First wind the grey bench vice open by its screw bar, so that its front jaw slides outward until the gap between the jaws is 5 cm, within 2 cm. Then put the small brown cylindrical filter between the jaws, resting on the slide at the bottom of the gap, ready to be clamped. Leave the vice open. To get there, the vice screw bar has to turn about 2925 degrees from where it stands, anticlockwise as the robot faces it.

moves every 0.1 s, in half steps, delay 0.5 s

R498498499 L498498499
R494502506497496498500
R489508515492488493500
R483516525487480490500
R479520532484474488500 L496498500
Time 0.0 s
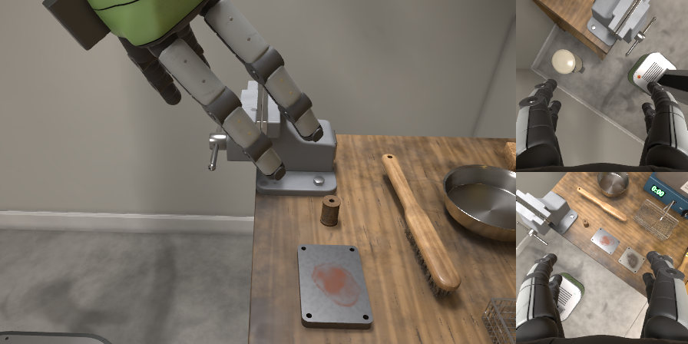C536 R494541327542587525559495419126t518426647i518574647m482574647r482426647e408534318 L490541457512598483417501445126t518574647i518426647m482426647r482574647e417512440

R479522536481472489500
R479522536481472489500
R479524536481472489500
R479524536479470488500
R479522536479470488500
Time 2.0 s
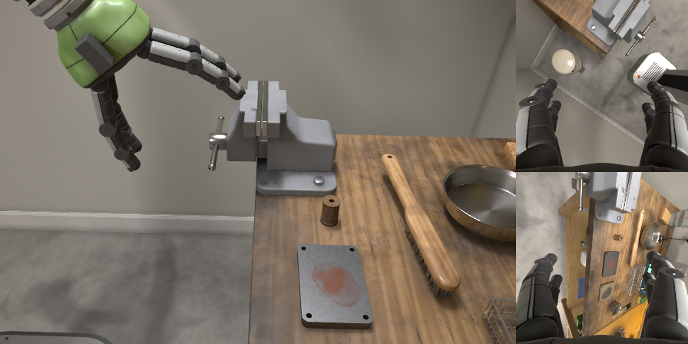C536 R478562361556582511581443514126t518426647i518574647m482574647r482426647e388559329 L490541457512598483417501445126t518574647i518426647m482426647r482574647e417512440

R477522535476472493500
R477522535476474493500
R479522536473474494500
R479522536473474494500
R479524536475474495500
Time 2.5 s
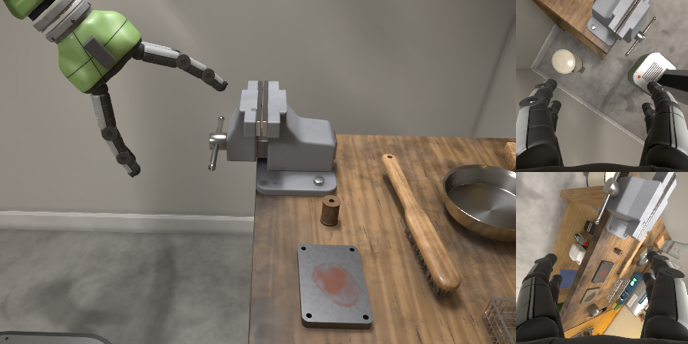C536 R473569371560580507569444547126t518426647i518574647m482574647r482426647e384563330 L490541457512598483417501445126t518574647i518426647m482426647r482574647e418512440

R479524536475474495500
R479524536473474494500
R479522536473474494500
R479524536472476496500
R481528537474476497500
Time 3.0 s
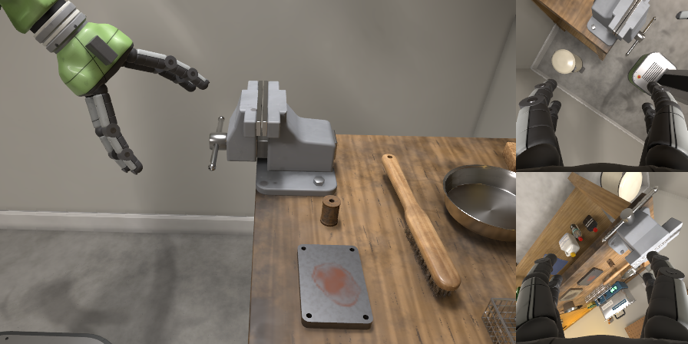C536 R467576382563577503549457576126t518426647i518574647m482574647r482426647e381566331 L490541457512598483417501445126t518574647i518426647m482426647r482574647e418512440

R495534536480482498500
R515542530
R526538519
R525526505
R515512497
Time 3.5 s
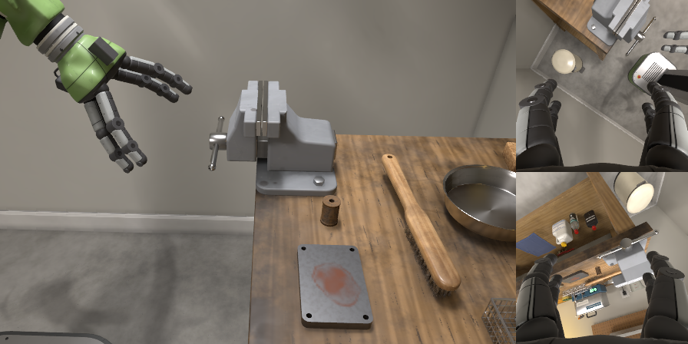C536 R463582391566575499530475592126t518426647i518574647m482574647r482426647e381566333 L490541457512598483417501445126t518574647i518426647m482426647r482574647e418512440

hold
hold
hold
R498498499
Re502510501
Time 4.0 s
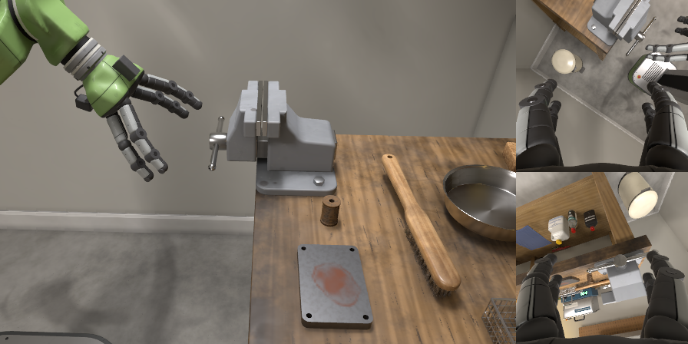C536 R467591397567575498525481595126t518426647i518574647m482574647r482426647e383567337 L490541457512598483417501445126t518574647i518426647m482426647r482574647e418512440

hold
hold
R514498496
R530498496501500498500
R538500501
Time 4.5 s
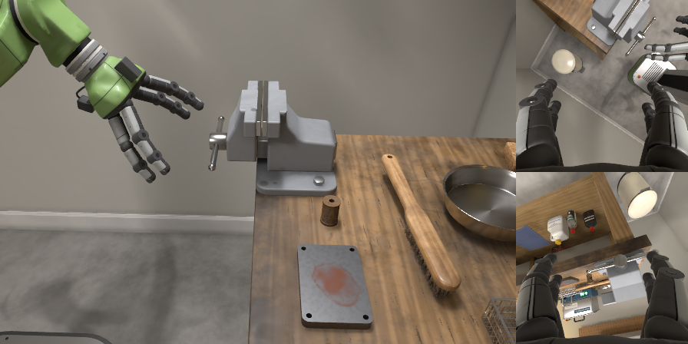C536 R467591397567574498524481595126t518426647i518574647m482574647r482426647e383567337 L490541457512598483417501445126t518574647i518426647m482426647r482574647e417512440

R539506509
R527518520
R511534529
R502552529
R499568522
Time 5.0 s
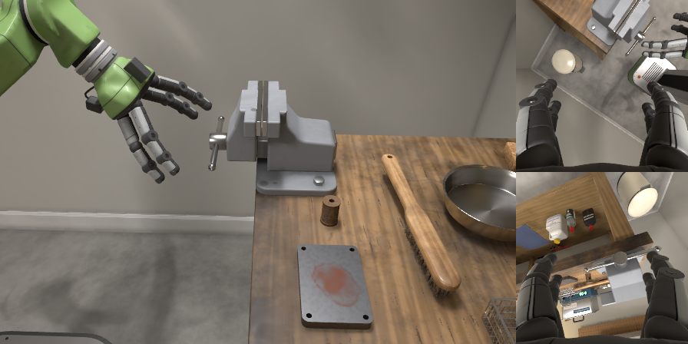C536 R472591397567574498524480595126t518426647i518574647m482574647r482426647e385567339 L490541457512598483417501445126t518574647i518426647m482426647r482574647e418512440

R501582498
R503594471
R501592438
R502570411m500492503
R501530394m500489505
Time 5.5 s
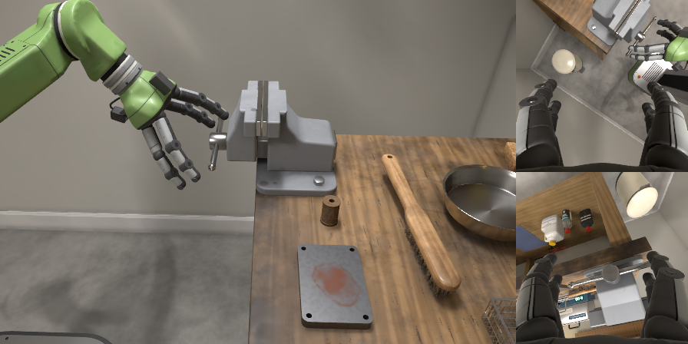C536 R477600403567574498524480595126t518426647i518574647m482574647r482426647e389567343 L490541457512598483417501445126t518574647i518426647m482426647r482574647e417512440

R502490388m500483508
R503446403m500479510
R502412425m500477511
R502392464m500477510e501496498
R500386507m500483506e521492519
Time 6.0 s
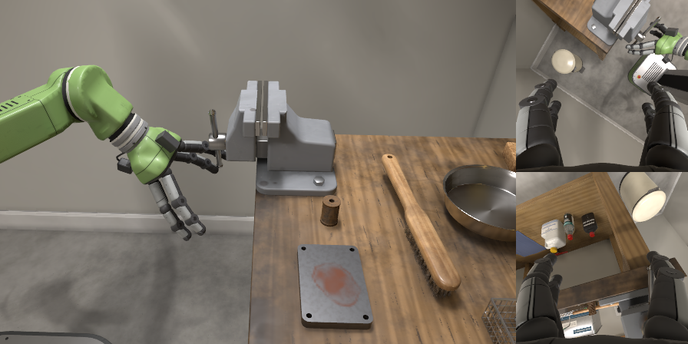C536 R479619392567574500523479595126t518426647i518574647m482587640r482426647e385570336 L490541457512598482417501445126t518574647i518426647m482426647r482574647e417512440

R494400554m500493502e537488540
R491424585m500501499e543482554
R490462602m500509497e541484561 L495500504
R489502611i500511497m500514496e534486561 L494498503
R490552602i500528493m500519494e522494550 L495500504
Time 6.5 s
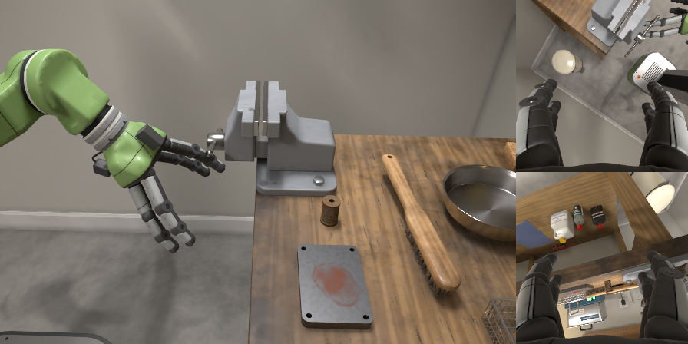C536 R478602375567574499522482596126t518426647i518574647m482564651r482426647e377571327 L490541456512598483417501445126t518574647i518426647m482426647r482574647e418512439

R490600582i500541491m500519494e512502532
R498610540i500510496m500523492e502508508
R499616497i500499500m500523492
R500596447m500514494
R501570410m500505497
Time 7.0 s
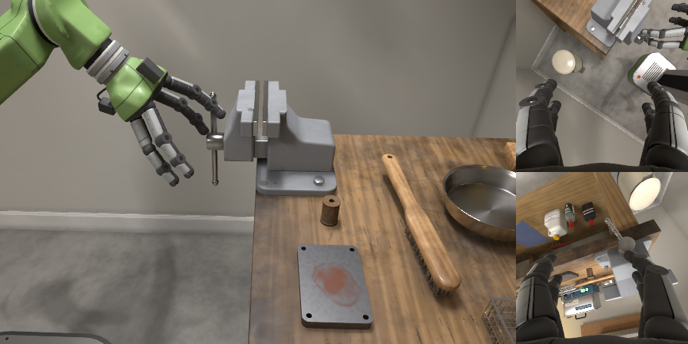C536 R476591395568573498526478594115t518426647i518557652m482555652r482426647e387567339 L490541455513598483417501445126t518574647i518426647m482426647r482574647e418512439

R500534392m500497502 L494494490
R500498384m500486508 L496496491
R502454397m500478513
R505418420m500472516
R508392458m500469515
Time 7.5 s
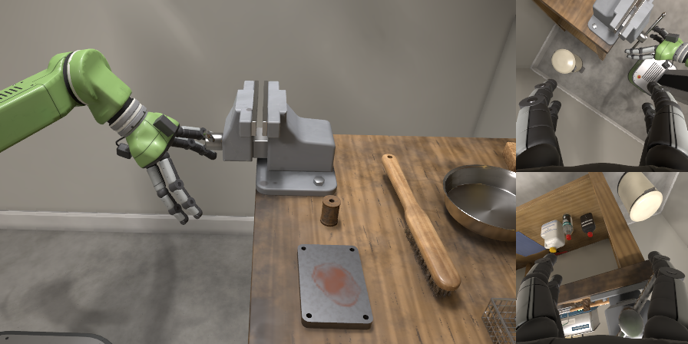C536 R477616398567574499525479595126t518426647i518575646m482590639r482426647e386569340 L490542458512598482417500445126t518574647i518426647m482426647r482574647e418512440

R506382497m500470513
R504392541m500477508
R495420578m500492502
R489458600m500501500
R489492611m500509498
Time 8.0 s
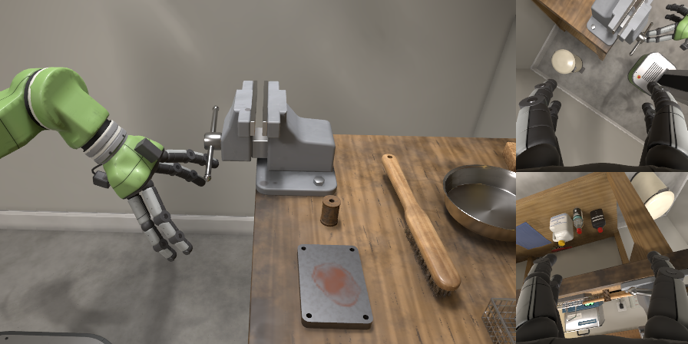C536 R475610376567574499520484597126t518426647i518575647m482587640r482426647e376571326 L490541457513598482417501445126t518574647i518426647m482426647r482574647e418512440

R488542606i500524493m500517496
R487592591i500542490m500520495
R500612553i500525492m500525493 L502504513
R499620509i500504498m500528491
R503608458i500496502m500523491
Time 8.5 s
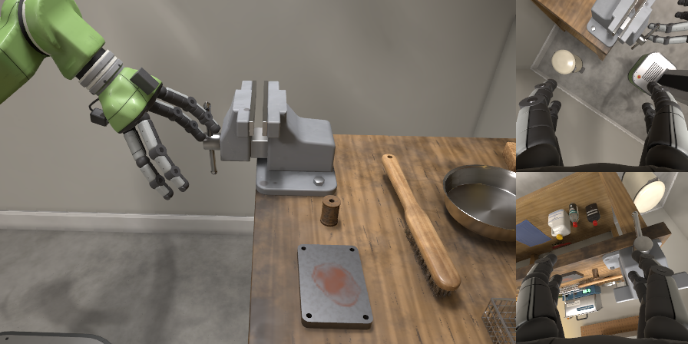C536 R476590389568573497525480595104t518426647i518547653m482552653r482426647e384567334 L490541455512598483417501445126t518574647i518426647m482426647r482574647e418512440

R503574419m500512494
R499538393m500503498 L494494487
R501504383m500491505 L495494488
R501460394m500481511 L498496492
R505424415m500474516
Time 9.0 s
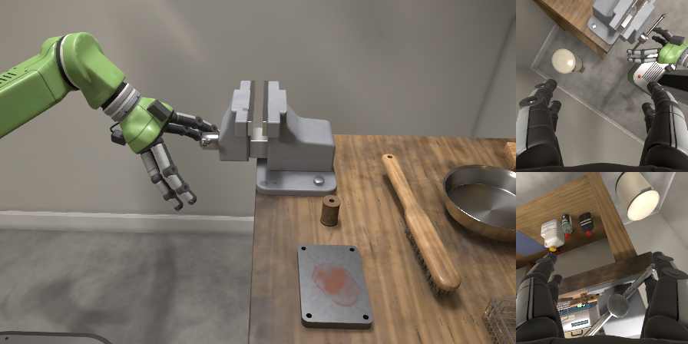C536 R475612402568574498525479595126t518426647i518578645m482577645r482426647e387568342 L490542458512598482417500444126t518574647i518426647m482426647r482574647e418512440

R506396453m500470517
R506382490m500469515
R506388534m500474511
R496412571m500488504 L499500502
R488452597m500498501
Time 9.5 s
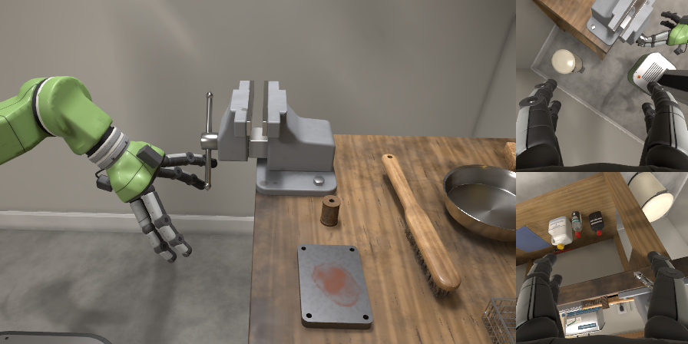C536 R474615379567574499521483596126t518426647i518574647m482595634r482426647e377571327 L489541457512598482417501445126t518574647i518426647m482426647r482574647e417512440

R487486610m500506498
R488534609i500520494m500515496
R486584596i500538491m500519494
R497604558i500518494m500524493 L500504512
R498618515i500503499m500529491
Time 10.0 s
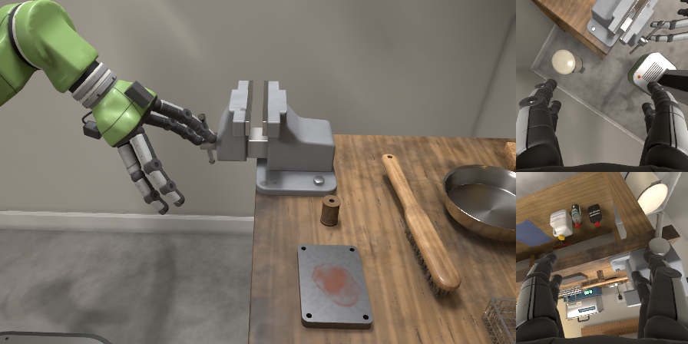C536 R474592384567574498523482595121t518426647i518563650m482554653r482426647e380568330 L491541456512598483417501445126t518574647i518426647m482426647r482574647e418512440

R502614464i500497501m500527490
R504582424m500514493 L500496493
R502544397m500505497
R500510384i500499500m500494503 L495494488
R500468392m500484510
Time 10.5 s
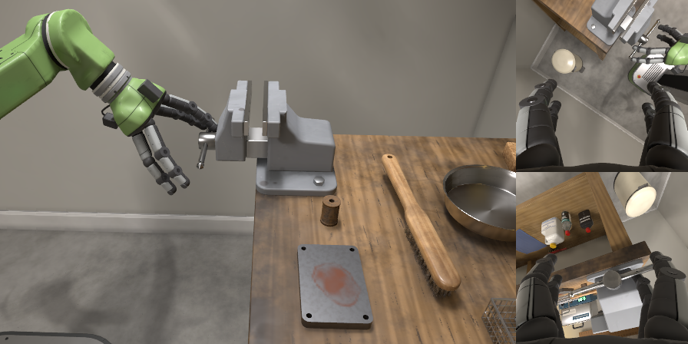C536 R473605403568573499526478594126t518426647i518578645m482565650r482426647e386566342 L489541457512598483417501444126t518574647i518426647m482426647r482574647e417512440

R503430410m500475515
R506400446m500471517
R507384483m500469516 L501500494
R506386526m500472512
R498406568m500486505 L500500500
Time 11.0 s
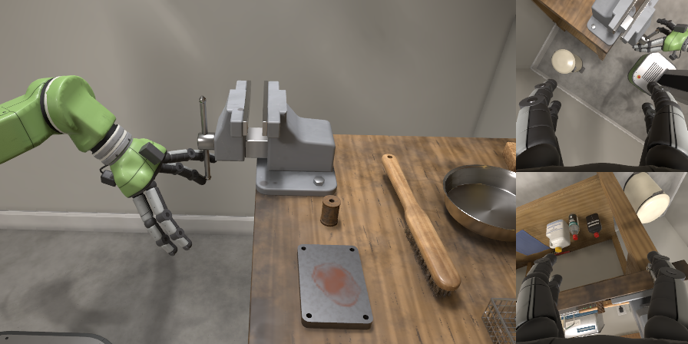C536 R474619384567574499522481596126t518426647i518574646m482599631r482426647e379570330 L490541457512598482417501445126t518574647i518426647m482426647r482574647e417512440

R490444593m500496502
R489476607m500505499
R488512601i500517496m500513497
R486540589i500534492m500518495
R494534554i500520494m500522493 L500504512
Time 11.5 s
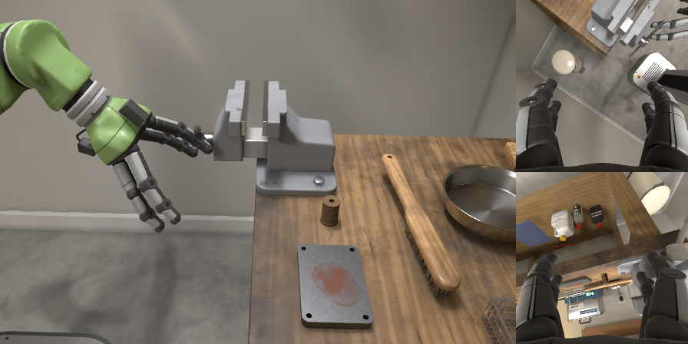C536 R473595379567574498522482596126t518426647i518574646m482561651r482426647e376568326 L490541455512598483417501445126t518574647i518426647m482426647r482574647e418512439

Ri500504498m500525491 L501502505
Ri500498501m500521492
Ri500497501m500508496
R496496491m500499500
R498498492m500495502
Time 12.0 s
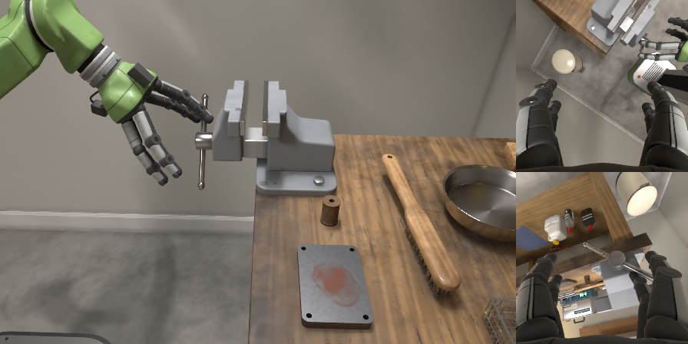C536 R471594400568573498525479594126t518426647i518575647m482556653r482426647e385565340 L489541456512598483417501444126t518574647i518426647m482426647r482574647e417512440

R499516502m500496502 L501500498
R500546516 L500500504
R500574512
R500600488
R500600456m500497501 L497498498
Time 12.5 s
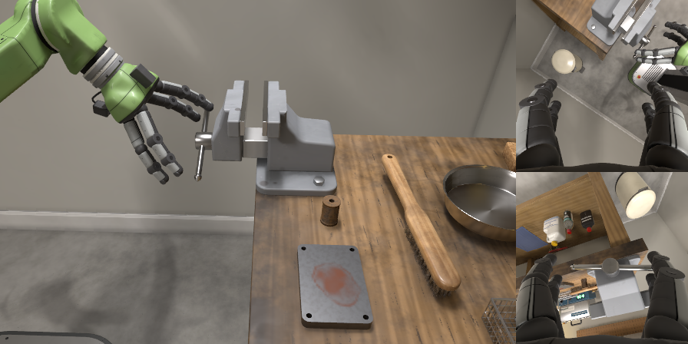C536 R471595402567574498524480595126t518426647i518574646m482577645r482426647e385565341 L490541456512598483417501445126t518574647i518426647m482426647r482574647e417512440

R503582423
R502548400m500491504
R501510390m500487506
R503468398m500481509
R503428414m500478510
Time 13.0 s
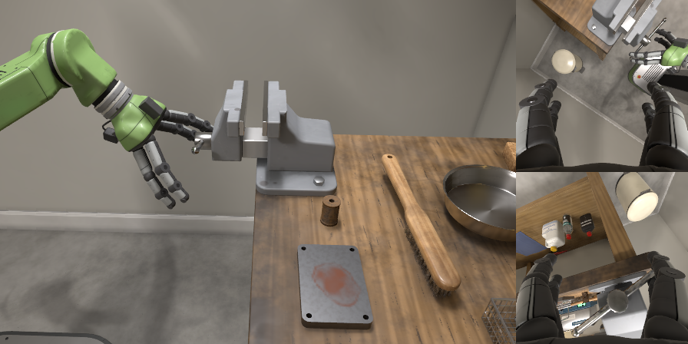C536 R472611402568574499525479595126t518426647i518574646m482579644r482426647e385567340 L490541457512598482417501445126t518574647i518426647m482426647r482574647e418512440

R503402446m500477510
R503386488m500479508
R497392533 L499500502
R490412573m500498501
R491444596m500505499 L495500504
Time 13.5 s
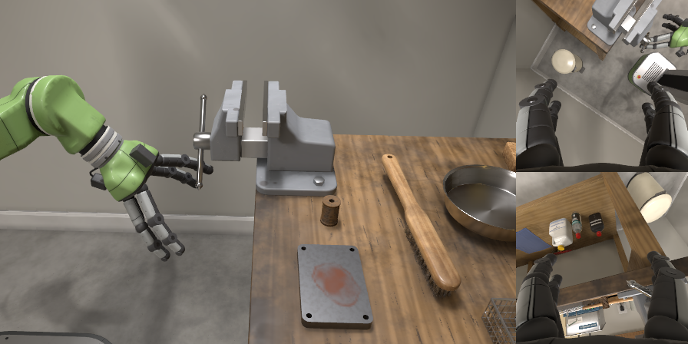C536 R472615380567574499521482596126t518426647i518574646m482584642r482426647e376570326 L490541457512598482417501445126t518574647i518426647m482426647r482574647e418512440

R491480608m500512497
R492526606i500518495m500517495 L496498502
R497566586i500508497m500523493
R497598554i500502499m500527491 L501502505
R498612515m500528490
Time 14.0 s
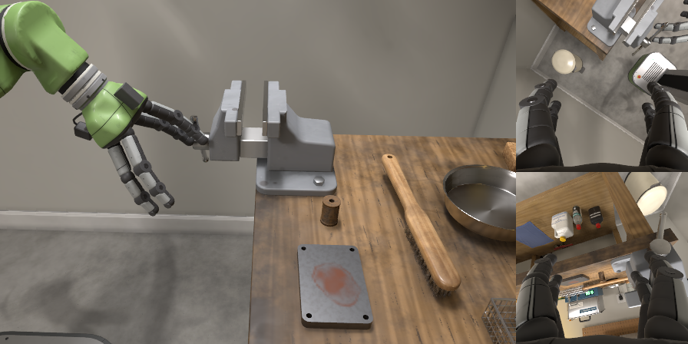C536 R471592384567574498524482595122t518426647i518564650m482555653r482426647e378566328 L491541456512598483417501445126t518574647i518426647m482426647r482574647e418512440

R501608470m500523490 L498498499
R500584431
R499552405m500502499 L495496493
R501518390m500491505
R503476391m500482511
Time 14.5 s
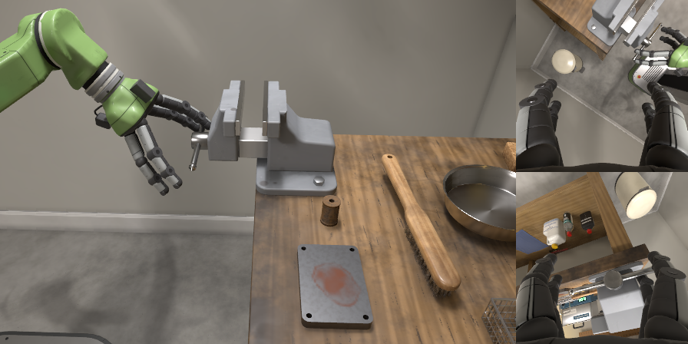C536 R470604403568573498526479594126t518426647i518575646m482570648r482426647e385565340 L490541457512598483417501445126t518574647i518426647m482426647r482574647e418512440

R504436405m500474515 L500498493
R505404438m500469517
R507384476m500468516
R505386519m500471513
R502402561m500484506e544488548
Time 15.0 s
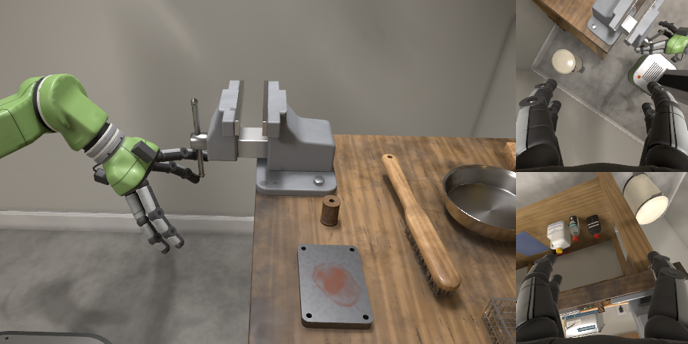C536 R470619385567574499522481596126t518426647i518574646m482600631r482426647e378569329 L490541458512598482417501445126t518574647i518426647m482426647r482574647e418512440

R493440593m500494502e547490562
R491472608m500503499e544490567 L495498504
R491516608i500512497m500513497e537492565 L494498506
R494558591m500521495
R496590563i500501500m500528493
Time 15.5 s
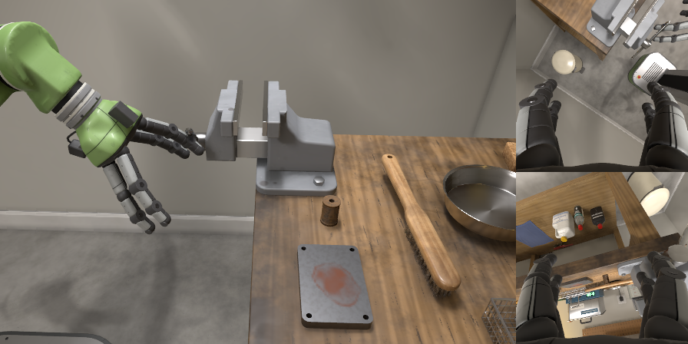C536 R470596378567574499522482596126t518426647i518574646m482561651r482426647e374566324 L490541456512598483417501445126t518574647i518426647m482426647r482574647e418512440

R498614524m500532490
R499618481m500533489
R504594440m500518491
R503558410
R502524393m500498501 L495496493
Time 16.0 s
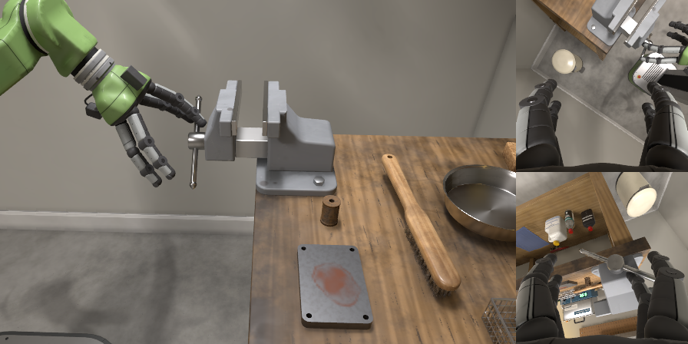C536 R469597401568573498525479594126t518426647i518575646m482550653r482426647e384565339 L490541457512598483417501445126t518574647i518426647m482426647r482574647e418512440

R502484393m500487508 L495496493
R501446402m500478514 L498496492
R504410429m500471517
R507386467m500468517 L502498492
R507382508m500468515
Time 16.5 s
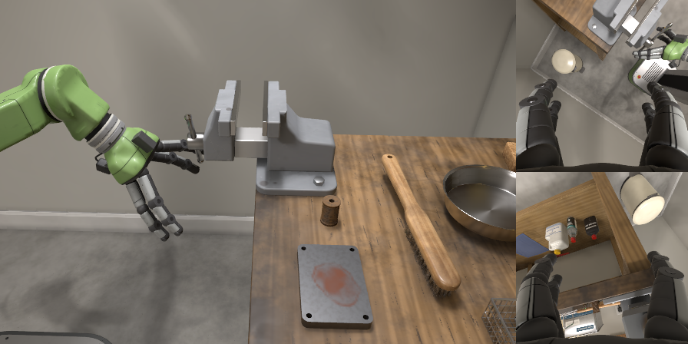C536 R470619392567574499524480595126t518426647i518575647m482597633r482426647e380569333 L490542458512598482417501445126t518574647i518426647m482426647r482574647e418512440

R502396552m500480507
R493432584
R490464605m500501500 L497500505
R491504612m500510498 L494500506
R494550603i500519494m500518496
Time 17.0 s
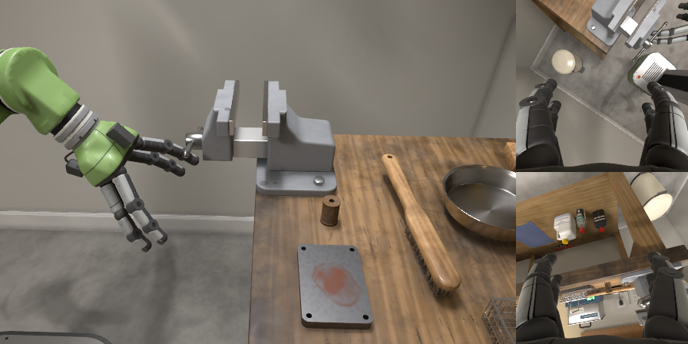C536 R468602376568574498520484597126t518426647i518575647m482572647r482426647e372567322 L490541456512598483417501445126t518574647i518426647m482426647r482574647e418512440

R498584572i500505498m500526494
R499614534m500533491
R499618490i500499500m500533489
R504602449m500522490 L498498499
R504566417m500511494
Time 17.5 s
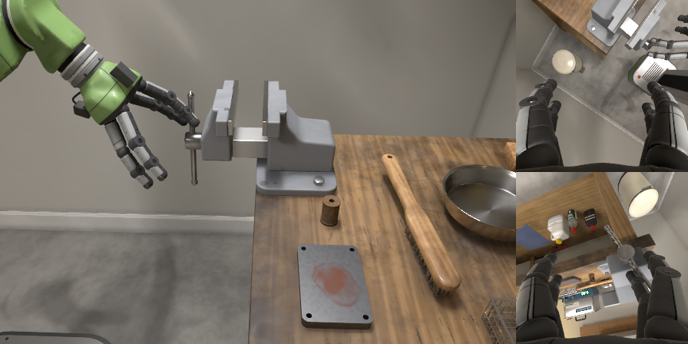C536 R467592397568573498525479595126t518426647i518572648m482546654r482426647e382564335 L490541456513598483417501445126t518574647i518426647m482426647r482574647e418512440

R501532394m500501499 L495494493
R501494390m500489506
R503454395m500480513 L498496492
R504416421m500473516
R506390457m500469517
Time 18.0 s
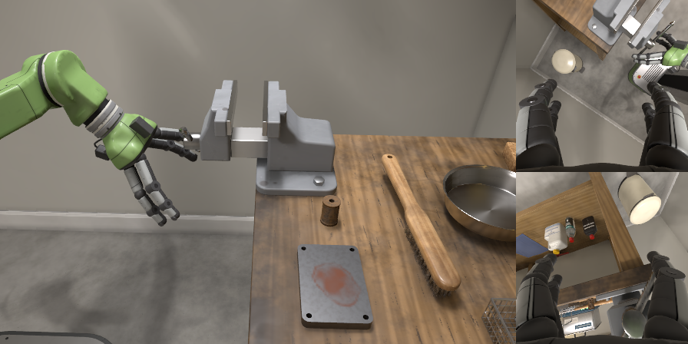C536 R468617398567574499524479595126t518426647i518574646m482590638r482426647e382567336 L490542458512598482417500444126t518574647i518426647m482426647r482574647e418512440

R506382501m500468515
R505392544m500477509 L502500497
R495422580 L498502503
R491456601m500499500
R489488607i500507498m500508498 L493498508
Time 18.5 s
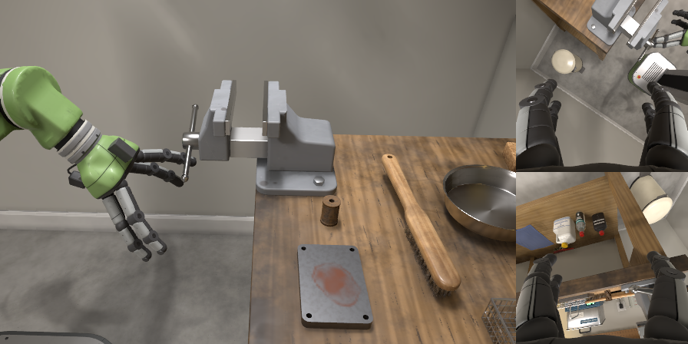C536 R466609376567574498520484597126t518426647i518574646m482589639r482426647e372568321 L490541457512598482417501445126t518574647i518426647m482426647r482574647e418512440

R488522597i500523494m500516496
R496532567m500522494
Ri500504499m500527493
R497506510i500499500m500526491
Ri500498501
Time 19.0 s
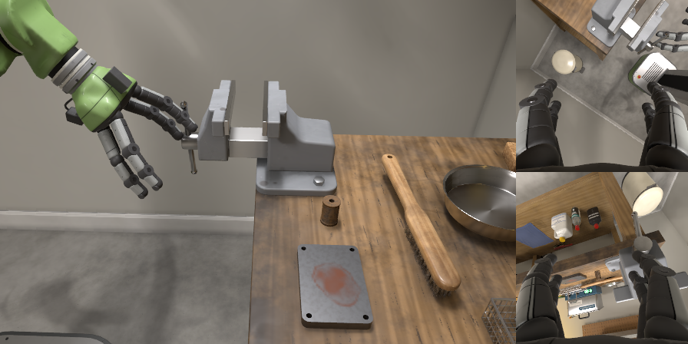C536 R466590390568574498524481595109t518426647i518551652m482551653r482426647e379564330 L490541455512598483417501445126t518574647i518426647m482426647r482574647e418512440

Rm500502499
R497496494m500496502 L495496493
hold
R498498496
R499496495
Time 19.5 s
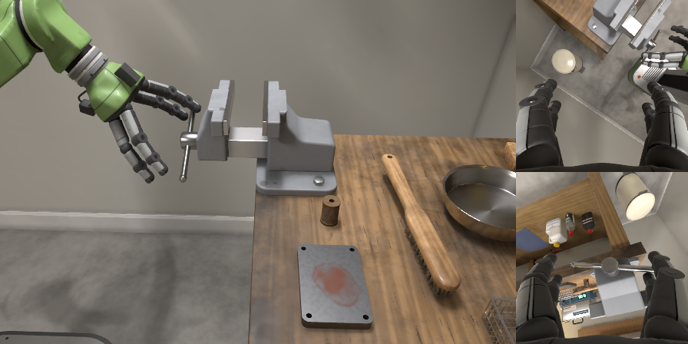C536 R465595402567574498524480595126t518426647i518575646m482577646r482426647e383563338 L490542458512598482417500445126t518574647i518426647m482426647r482574647e418512440

Rm500499500
R498498496
hold
L498498496
R497508501
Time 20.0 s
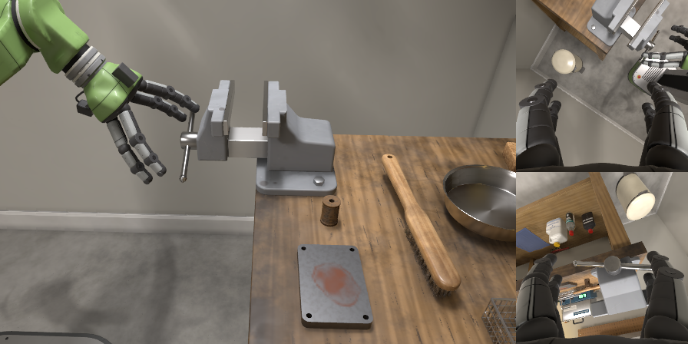C536 R465594401567574498524480595126t518426647i518574647m482575647r482426647e382563338 L490541457512598483417501445126t518574647i518426647m482426647r482574647e418512440

R499534513
R500564516
R500592500
R500604472
R503592439
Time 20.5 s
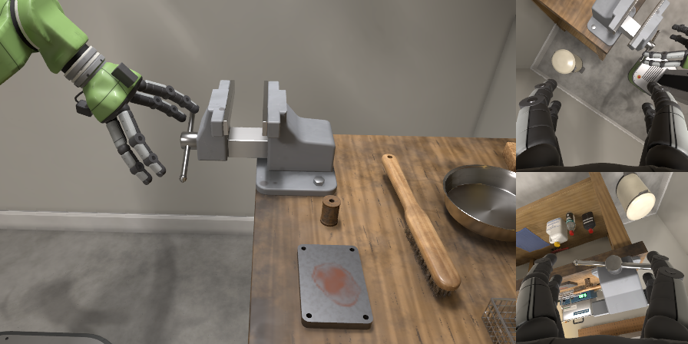C536 R465594400567574498524480595126t518426647i518574647m482574647r482426647e382563337 L490541457512598483417501445126t518574647i518426647m482426647r482574647e418512440

R501568413m500493503
R501530394m500489506
R501494390m500483508
R503452403m500477511
R504418424m500473512
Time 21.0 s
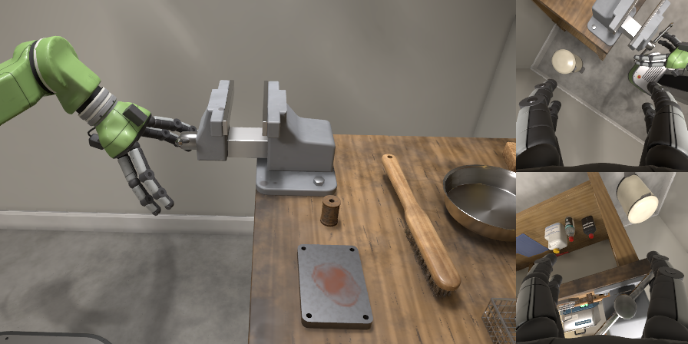C536 R466613400568574499525479594126t518426647i518574647m482581643r482426647e382566337 L490541457512598483417501445126t518574647i518426647m482426647r482574647e418512440

R504396461m500474511
R500390504m500482506
R494402550 L498500503
R491424580m500501500
R489458600m500509498 L495498504
